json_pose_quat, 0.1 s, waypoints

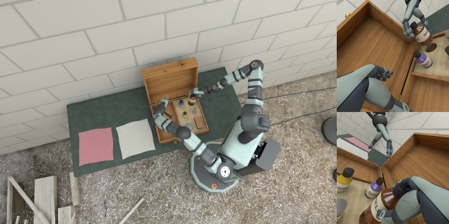R 473 -207 975, 19 33 -93, 94 23 27, 47, tips 14 8 105, 18 68 105, 4 68 105, -11 61 102. L 605 -24 1006, 5 -13 -99, -30 94 -14, 81, tips 13 10 103, 18 -89 104, 3 -89 105, -11 -90 102. Base. Camera 244 462 2484, 20 -29 -94, -84 -54 -1
{"right": {"position": [0.473, -0.207, 0.975], "rotation": [0.025, -0.592, -0.782, -0.191], "gripper": 0.047, "thumb": [0.014, 0.008, 0.105], "index": [0.018, 0.068, 0.105], "middle": [0.004, 0.068, 0.105], "ring": [-0.011, 0.061, 0.102]}, "left": {"position": [0.605, -0.024, 1.006], "rotation": [0.013, -0.154, 0.986, -0.069], "gripper": 0.081, "thumb": [0.013, 0.010, 0.103], "index": [0.018, -0.089, 0.104], "middle": [0.003, -0.089, 0.105], "ring": [-0.011, -0.090, 0.102]}, "base": [0.000, 0.000, 0.000]}

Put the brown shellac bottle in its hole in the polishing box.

{"right": {"position": [0.479, -0.201, 0.955], "rotation": [0.023, -0.595, -0.779, -0.197], "gripper": 0.033, "thumb": [0.014, 0.028, 0.103], "index": [0.017, 0.056, 0.104], "middle": [0.003, 0.060, 0.104]}, "left": {"rotation": [0.014, -0.154, 0.986, -0.069]}}
